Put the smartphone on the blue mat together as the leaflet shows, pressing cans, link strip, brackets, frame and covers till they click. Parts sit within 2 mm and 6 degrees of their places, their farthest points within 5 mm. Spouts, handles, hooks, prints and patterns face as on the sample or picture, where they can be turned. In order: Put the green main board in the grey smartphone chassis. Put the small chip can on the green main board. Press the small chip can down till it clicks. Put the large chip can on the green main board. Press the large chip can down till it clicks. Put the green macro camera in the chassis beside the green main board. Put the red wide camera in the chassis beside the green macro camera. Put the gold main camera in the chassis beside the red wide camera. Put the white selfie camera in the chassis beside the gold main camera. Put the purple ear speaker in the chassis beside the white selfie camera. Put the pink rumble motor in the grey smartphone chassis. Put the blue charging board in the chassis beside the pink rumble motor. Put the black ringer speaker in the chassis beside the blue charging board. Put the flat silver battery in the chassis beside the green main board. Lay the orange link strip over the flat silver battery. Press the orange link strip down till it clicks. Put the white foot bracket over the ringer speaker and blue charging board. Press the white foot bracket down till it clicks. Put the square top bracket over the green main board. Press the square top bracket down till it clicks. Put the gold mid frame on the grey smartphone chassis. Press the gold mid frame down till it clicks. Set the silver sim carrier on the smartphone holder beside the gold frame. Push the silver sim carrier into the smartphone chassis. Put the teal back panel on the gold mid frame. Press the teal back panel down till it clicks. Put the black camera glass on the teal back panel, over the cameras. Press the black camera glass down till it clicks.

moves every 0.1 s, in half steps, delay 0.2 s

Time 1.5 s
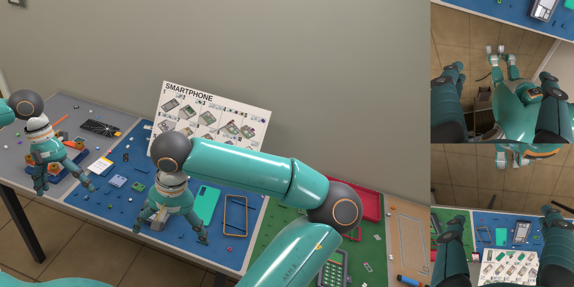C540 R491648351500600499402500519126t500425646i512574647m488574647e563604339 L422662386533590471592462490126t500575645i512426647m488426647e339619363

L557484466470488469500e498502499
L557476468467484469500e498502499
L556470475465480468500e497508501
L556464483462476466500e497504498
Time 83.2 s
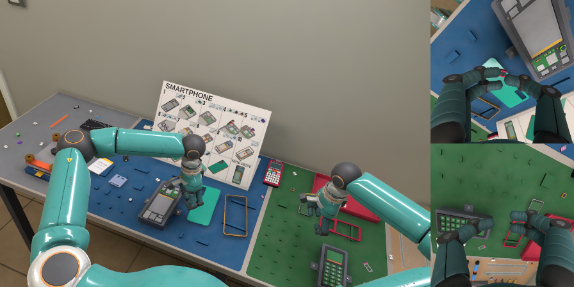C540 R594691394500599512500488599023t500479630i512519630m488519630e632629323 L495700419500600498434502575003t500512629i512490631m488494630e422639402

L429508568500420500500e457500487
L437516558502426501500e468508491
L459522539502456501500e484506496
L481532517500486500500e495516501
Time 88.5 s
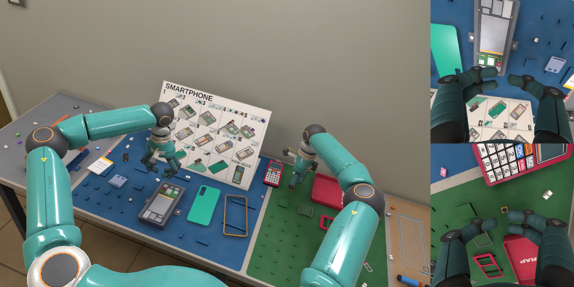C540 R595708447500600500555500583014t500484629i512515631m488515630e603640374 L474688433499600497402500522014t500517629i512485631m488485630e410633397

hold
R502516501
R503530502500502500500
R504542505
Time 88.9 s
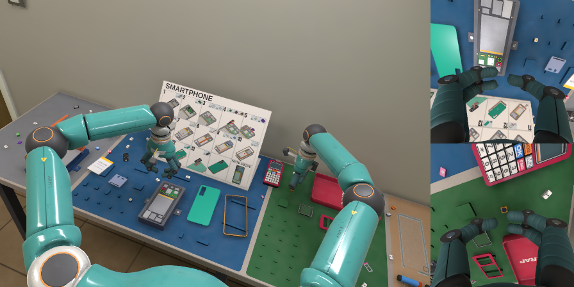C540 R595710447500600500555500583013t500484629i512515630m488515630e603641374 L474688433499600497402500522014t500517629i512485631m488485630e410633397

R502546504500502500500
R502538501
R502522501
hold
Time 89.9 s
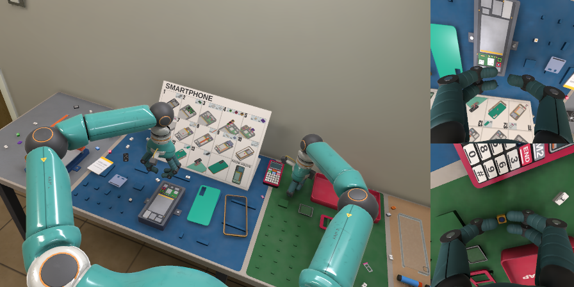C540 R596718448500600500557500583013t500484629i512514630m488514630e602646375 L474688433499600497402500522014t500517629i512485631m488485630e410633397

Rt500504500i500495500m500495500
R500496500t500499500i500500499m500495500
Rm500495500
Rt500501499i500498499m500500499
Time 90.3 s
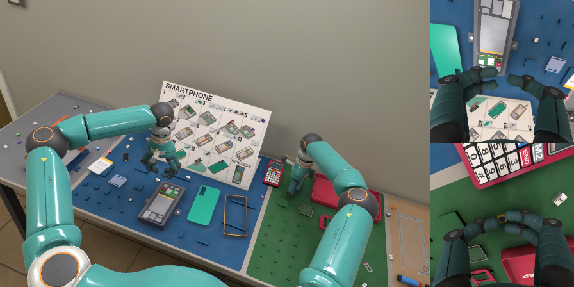C540 R595717448500600500556500583006t500487630i512512631m488508631e602646375 L474688433499600497402500522014t500517629i512485631m488485630e410633397

Rt500504498i500496499m500500499
Ri500496499m500499499
Rm500499499
R500500500i500495497
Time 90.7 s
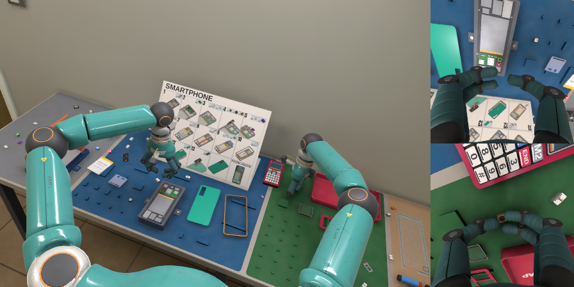C540 R596717448500600500556500583005t500487630i512511631m488507630e602645375 L474688433499600497402500522014t500517629i512485631m488485630e410633397

R500496500t500504498
R500492500
R500488500
R500484500
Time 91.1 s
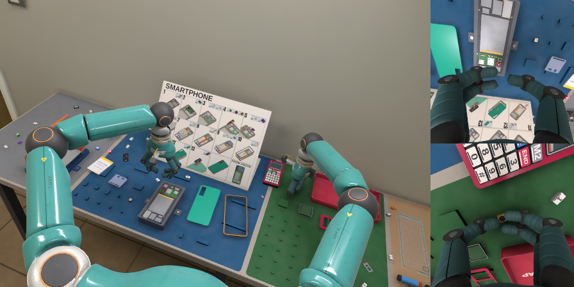C540 R596716448500600500556500583004t500487630i512511631m488506629e602645375 L474688433499600497402500522014t500517629i512485631m488485630e410633397

R500482500
R500482500
hold
hold
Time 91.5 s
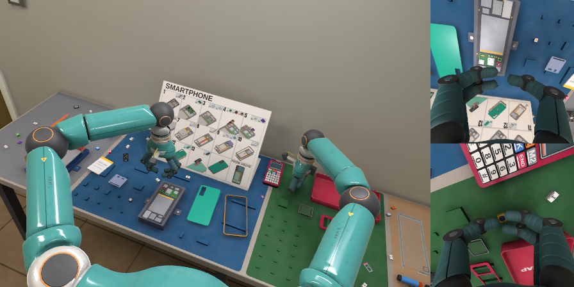C540 R595712448500600500556500583004t500487630i512511631m488506629e603643375 L474688433499600497402500522014t500517629i512485631m488485630e410633397

hold
R500486500
R501470498
R499446495e500466496
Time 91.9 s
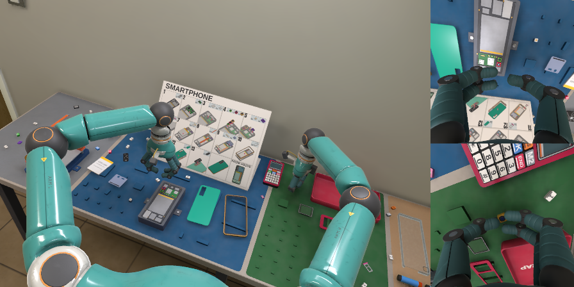C540 R595711448500600500556500583004t500487630i512511631m488506629e602643375 L474688433499600497402500522014t500517629i512485631m488485630e410633397

R496428486
R489430464
R485450438
R481470425
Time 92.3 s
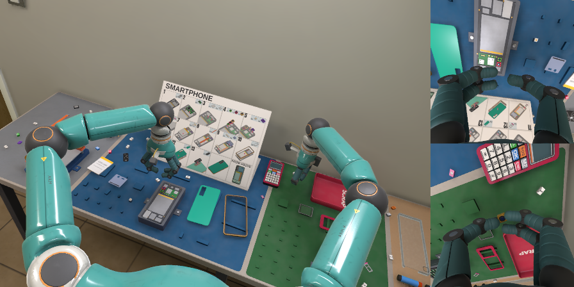C540 R594697442500600500557500582004t500487630i512511631m488506629e606635371 L474688433499600497402500522014t500517629i512485631m488485630e410633397

R478488423
R484496440e531482458
R490500462
R494500483
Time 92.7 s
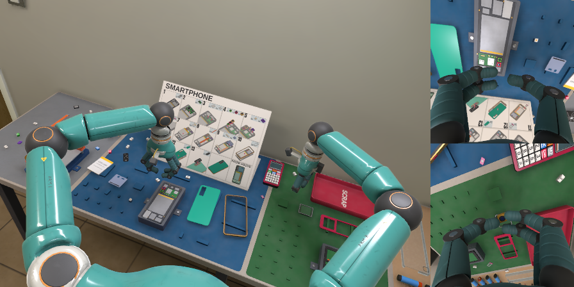C540 R590694429500600501557500582004t500487630i512511631m488506629e616629359 L474688433499600497402500522014t500517629i512485631m488485630e410633397

hold
hold
hold
B501502499
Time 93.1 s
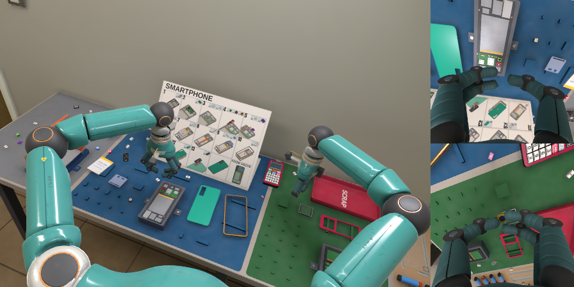C540 R590694426500600500557500582004t500487630i512511631m488506629e617629357 L474688433499600497402500522014t500517629i512485631m488485630e410633397

B502506498
B503510496
B504514494
B505519493
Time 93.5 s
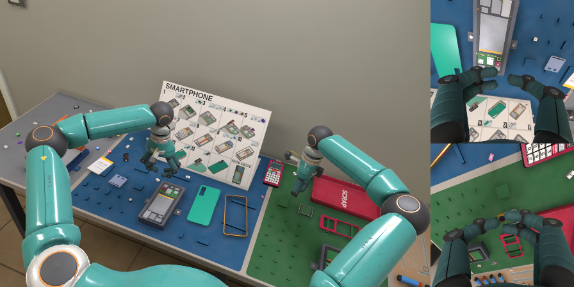C540 R588694427500600500557500582004t500487630i512511631m488506629e615629358 L473688435499600497403500523014t500517629i512485631m488485630e409633398

B506522492
B507525490
B508528489
B509531488
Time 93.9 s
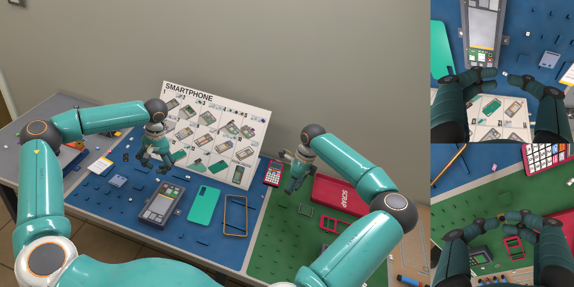C540 R583694428500600500559500581004t500487630i512511631m488506629e607629359 L468688439499600497403500525014t500517629i512485631m488485630e402633404

B510533487
B510534486
B511536485
B511537485
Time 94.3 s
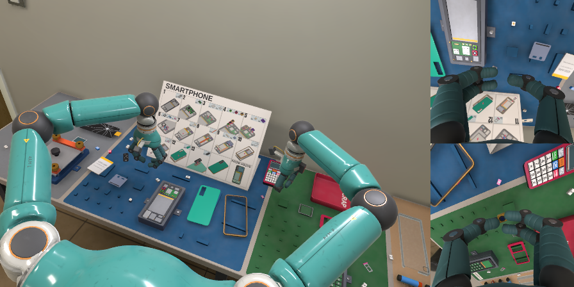C540 R573694431500600500563500578004t500487630i512511631m488506629e596629360 L459688447499600497404500529014t500517629i512485631m488485630e393633414

B511537486
B511537486
B511536485
B510536485
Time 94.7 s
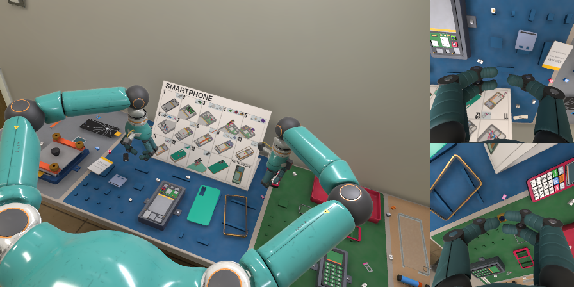C540 R565694435500600500566500575004t500487630i512511631m488506629e584629363 L451688455499600497406500533014t500517629i512485631m488485630e383633426

B510534487
L500500500 B509532488
B509530488
B508527489
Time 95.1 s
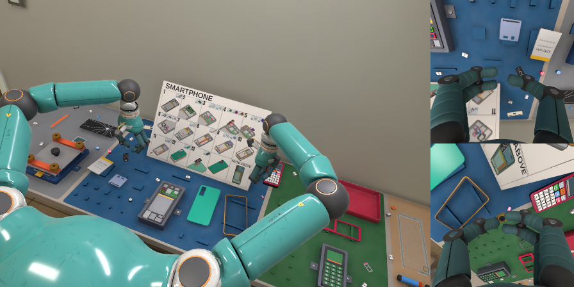C540 R556694438500600500569500572004t500487630i512511631m488506629e572629366 L443688463499600497407500537014t500517629i512485631m488485630e374633437

B507524490
B506521492
B505517493
B504513495
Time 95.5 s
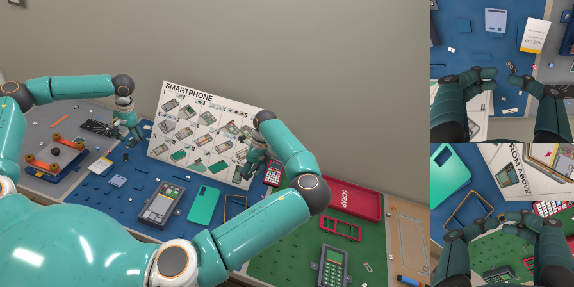C540 R550694441500600500571500570004t500487630i512511631m488506629e564629368 L438688469499600497408500540014t500517629i512485631m488485630e368633445

B502509497
B501505498
hold
Rt500503498i500494496
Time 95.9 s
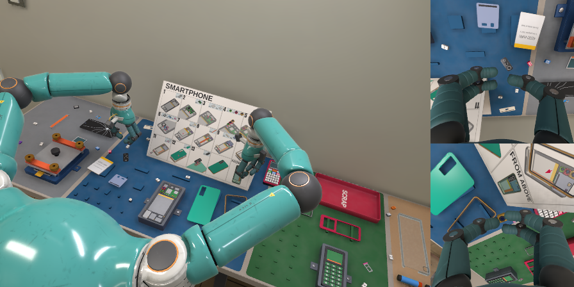C540 R548694442500600500572500569004t500487630i512511631m488506629e560629369 L436688472499600497409500541014t500517629i512485631m488485630e366633449

hold
hold
hold
R484502500500488500500 L486500501500498500500
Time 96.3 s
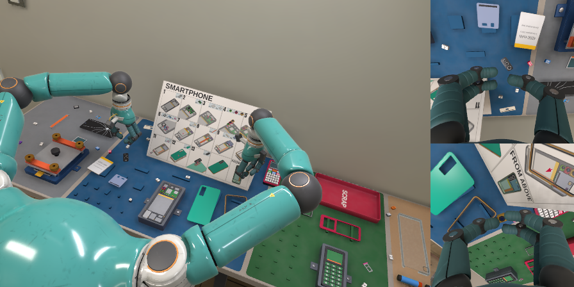C540 R548694442500600500572500569005t500487630i512511631m488506629e560629369 L436688472499600498409500541014t500517629i512485631m488485630e366633449

R466504499500474500500 L466500503500494500500
R436508498500454500500 L437500505500488500500
R416510498500438500500 L414500506500482500500
R403510497500430500500 L402500506500480500500
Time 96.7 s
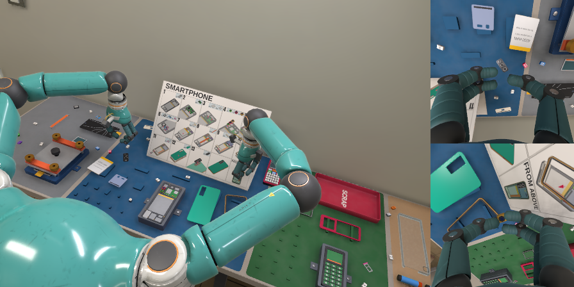C540 R540695442499600500557501582005t500487630i512511631m488506629e560629370 L429688472499600498407500536014t500517629i512485631m488485630e359633447

R398512497500426500500e479496532 L399498507500480500500e423492465
R398512497502424501500 L403498509500482500500
R400512498502426501500 L408500507499482502500
R400512498500426500500 L430500506499486502500
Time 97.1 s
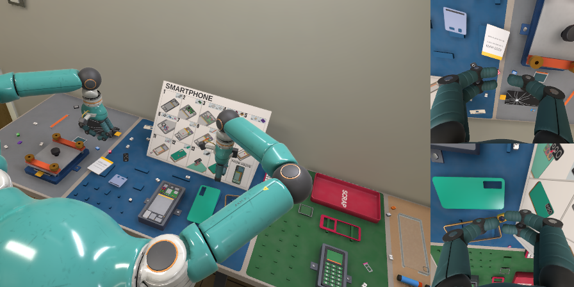C540 R518697441499600500504500600005t500487630i512511631m488506629e555629377 L407688474500600498402500522014t500517629i512485631m488485630e341632439

R400512498500424500500e462506550 L457500503500492500500
R400514498502424501500e458504550 L480500502
R400514498502426501500e452506551
R407520497500430500500e454512548 L500500500
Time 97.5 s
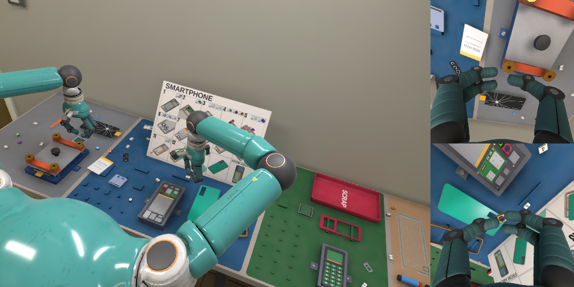C540 R496700441499600500449500586005t500487630i512511631m488506629e547630388 L396688475500600497401500515014t500517629i512485631m488485630e334632434

R420526498500438500500 L500498500
R452532500499462502500
R479530500
R496518500
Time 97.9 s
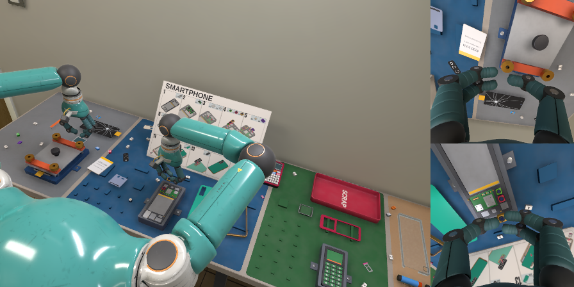C540 R479706440499600499417500556005t500487630i512511631m488506629e538634397 L396688475500600497401500515014t500517629i512485631m488485630e334632434

hold
hold
R500500500
hold
R501502498501500503500
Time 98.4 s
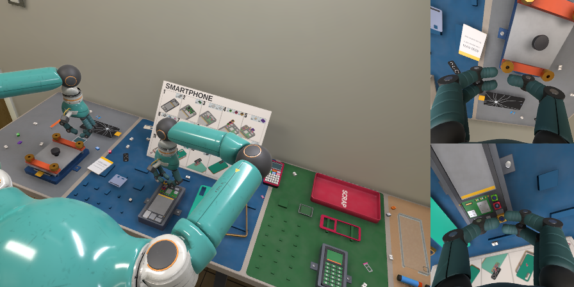C540 R478708440499600499417500556005t500487630i512511631m488506629e538636397 L396688475500600497401500515014t500517629i512485631m488485630e334632434

R500504496500500504500
hold
hold
hold
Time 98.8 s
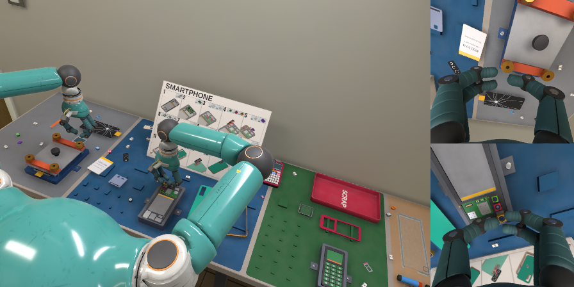C540 R478709439497600499417498556005t500487630i512511631m488506629e539636397 L396688475500600497401500515014t500517629i512485631m488485630e334632434

R499502497
R500504496501500498500
hold
R501502498
hold
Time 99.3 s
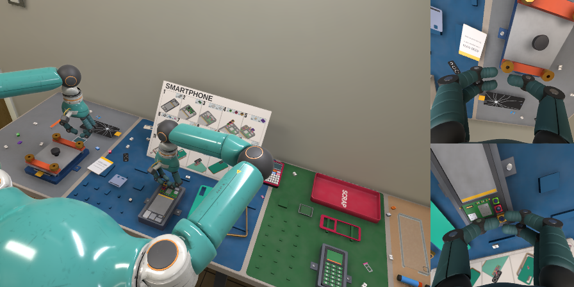C540 R478709439498600499417498556005t500487630i512511631m488506629e539636397 L396688475500600497401500515014t500517629i512485631m488485630e334632434

R500502500
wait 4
R500500500498498499500
hold
Rt500504498i500495498
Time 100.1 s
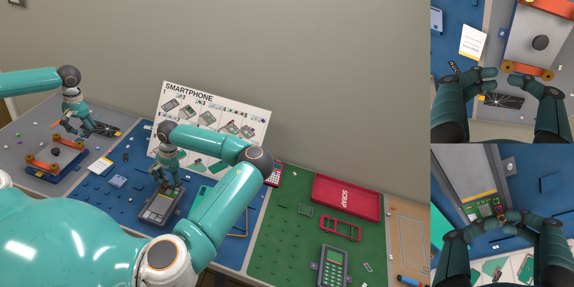C540 R479709439498600499417499555005t500487630i512511631m488506629e539636397 L396688475500600497401500515014t500517629i512485631m488485630e334632434

R500500500
hold
hold
Rt500502499i500497499
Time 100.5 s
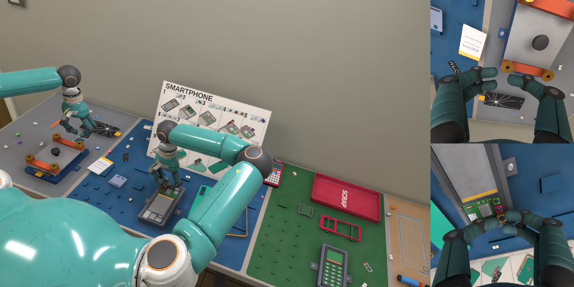C540 R479709439498600498416499555005t500487630i512511631m488506629e539636397 L396688475500600497401500515014t500517629i512485631m488485630e334632434

Rt500499500i500499500
Rt500498500i500501500m500502500
Rt500497500i500503500m500503500
Rt500496500i500504500m500507501
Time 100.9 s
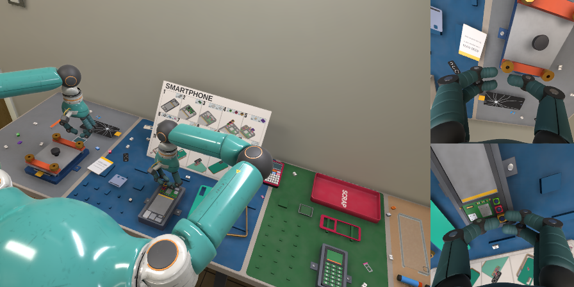C540 R478709439498600498416499555005t500486630i512511631m488507629e539636397 L396688475500600497401500515014t500517629i512485631m488485630e334632434

Rt500498500m500507501
Rt500499499i500502499
hold
R500498500
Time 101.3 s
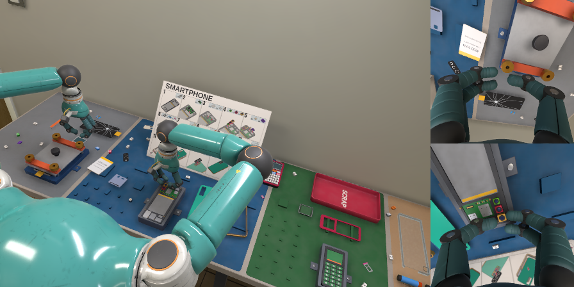C540 R479709439498600498416499555013t500483630i512515631m488513630e539636397 L396688475500600497401500515014t500517629i512485631m488485630e334632434

R500494500
R500490500
R500486500
R500486500
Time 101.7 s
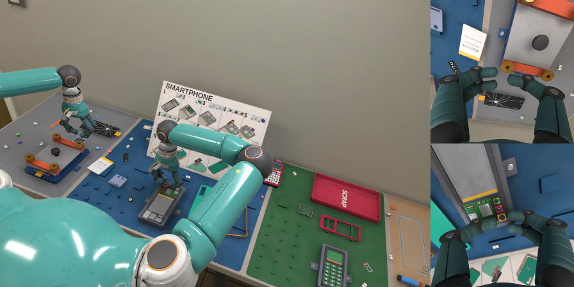C540 R479709439498600498416499555014t500483629i512515630m488514630e539636397 L396688475500600497401500515014t500517629i512485631m488485630e334632434

hold
hold
hold
R497490498
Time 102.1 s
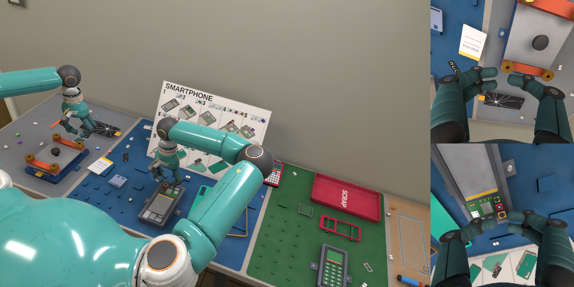C540 R479706439498600498416499555014t500483629i512515630m488514630e539635397 L396688475500600497401500515014t500517629i512485631m488485630e334632434

R488480493
R463478484500498500500
R437486473501496498500e467480518
R422492467501494498500e453482526
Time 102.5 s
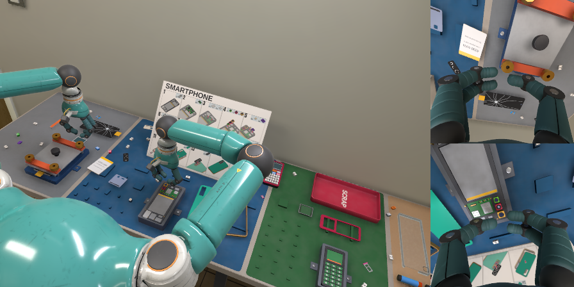C540 R476704438498600498416499555014t500483629i512515630m488514630e537633397 L396688475500600497401500515014t500517629i512485631m488485630e334632434

R419498465501494498500e447486527
R420506463501494498500
R429510466501494498500
R453514478
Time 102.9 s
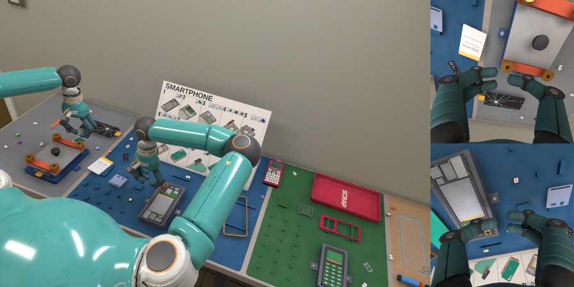C540 R458703430500600499414500551014t500483629i512515630m488515630e526630403 L396688475500600497401500515014t500517629i512485631m488485630e334633434

R478520490
R494516499
R500506500
hold
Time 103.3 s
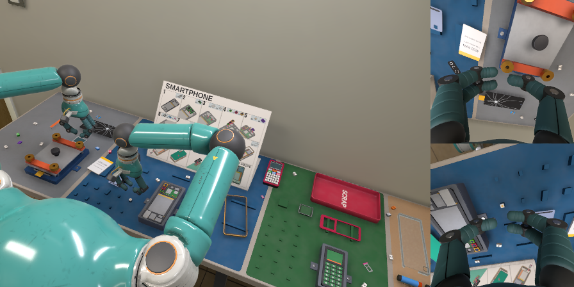C540 R451706426500600500413500549014t500483629i512515630m488515630e520632406 L396688475500600497401500515014t500517629i512485631m488485630e334632434

hold
R500512500
R498526499
R497534498
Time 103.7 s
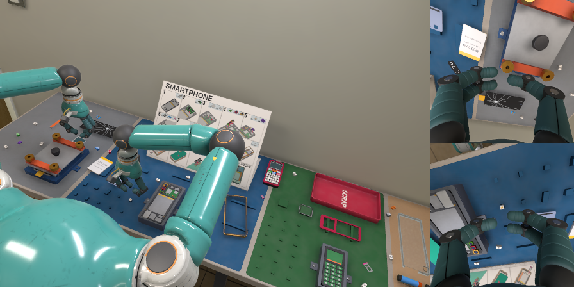C540 R451707426500600500413500549014t500483629i512515630m488515630e520632406 L396688475500600497401500515014t500517629i512485631m488485630e334632434

R497536498
R500530500
R500520500
hold
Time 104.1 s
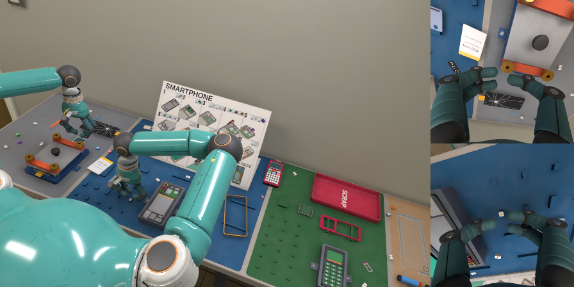C540 R451715426500600500413500549014t500483629i512515630m488515630e520637407 L396688475500600497401500515014t500517629i512485631m488485630e334632434

R500502500
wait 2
Rt500505500i500496500m500496500
Rt500506500i500495500
Rm500495500
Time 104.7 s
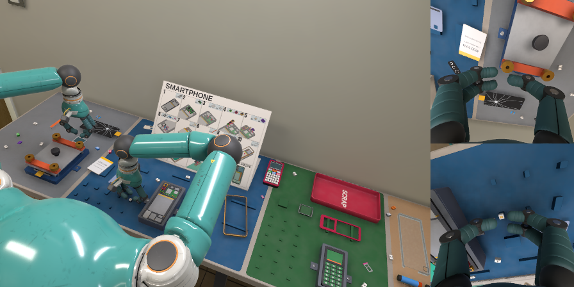C540 R451715426500600500413500549014t500484629i512515630m488514630e520637408 L396688475500600497401500515014t500517629i512485631m488485630e334632434

R498500499t500504500i500495500m500495500
Rt500503500i500495500m500495500
Rt500503500i500495500m500495500
Rt500500499i500499499m500501500
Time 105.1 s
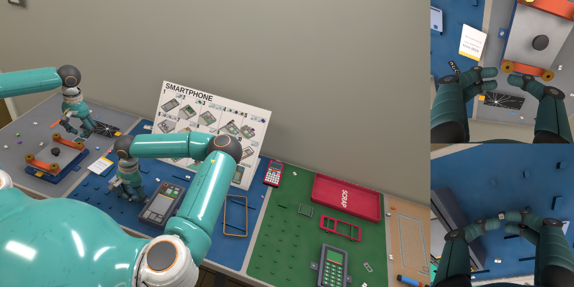C540 R450715426500600500413500549002t500490630i512510631m488509630e519637408 L396688475500600497401500515014t500517629i512485631m488485630e334632434

R500498500t500502498i500498498m500500499
R500494500m500500499
R500486500t500503498i500497498m500498499
R501482498i500496498
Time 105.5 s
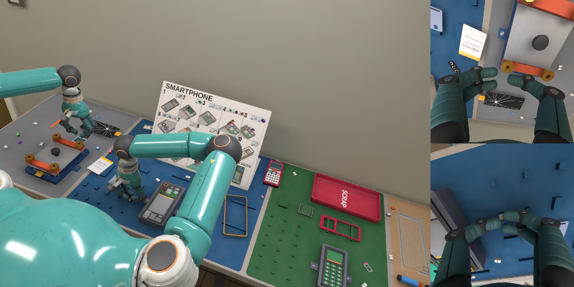C540 R450715426500600500413500549001t500490629i512509631m488507630e520637408 L396688475500600497401500515014t500517629i512485631m488485630e334632434

R502482501
R502484501
R500490500
hold
